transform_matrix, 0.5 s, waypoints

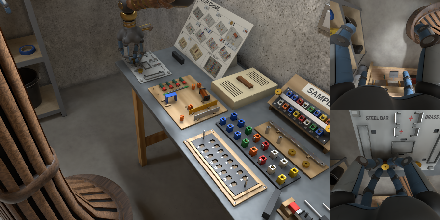R 630 71 35, 0 0 -100, -96 -27 0, 26, tips 0 -22 179, 23 0 179, 0 23 179, -23 0 179. L 293 654 277, 0 0 -100, 39 -92 0, 195, tips 0 110 179, 110 0 179, 0 -110 179, -110 0 179. Base. Camera -300 -779 788, 61 43 -66, 57 -82 0
right matrix: 0.274 -0.962 0.000 0.630 -0.962 -0.274 -0.003 0.071 0.003 0.001 -1.000 0.035; gripper: 0.026; thumb: 0.000 -0.022 0.179; index: 0.023 0.000 0.179; middle: 0.000 0.023 0.179; ring: -0.023 0.000 0.179
left matrix: 0.923 0.386 -0.002 0.293 0.386 -0.923 0.001 0.654 -0.001 -0.002 -1.000 0.277; gripper: 0.195; thumb: 0.000 0.110 0.179; index: 0.110 0.000 0.179; middle: 0.000 -0.110 0.179; ring: -0.110 0.000 0.179
base: 0.000 0.000 0.000

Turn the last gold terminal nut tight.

right matrix: 0.660 -0.751 -0.005 0.630 -0.751 -0.660 0.002 0.072 -0.004 0.002 -1.000 0.042; gripper: 0.027; thumb: 0.000 -0.023 0.179; index: 0.022 0.000 0.179
left matrix: 0.923 0.386 -0.003 0.293 0.386 -0.923 0.002 0.655 -0.002 -0.003 -1.000 0.277
